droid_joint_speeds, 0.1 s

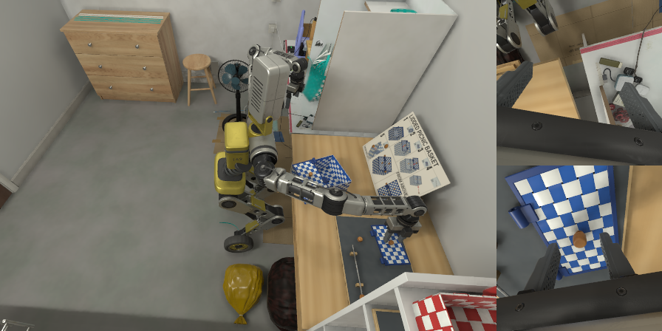R joints 107 41 -117 40 -82 90 -91, 559 -490 49, -2 -20 -98, 100 -7 0, 50. L joints -1 120 41 127 138 -100 16, 248 262 192, -3 2 -100, 58 81 0, 110. Torso joints 232. Base. Camera -78 -862 1068, 5 62 -79, 100 -7 1

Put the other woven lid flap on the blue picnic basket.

[-0.11, 0.07, 0.00, 0.07, -0.01, -0.14, 0.02, 0.54, 0.00, 0.00, 0.00, 0.00, 0.00, 0.00, 0.00, 0.00, 0.000, 0.000, 0.000, 0.00]
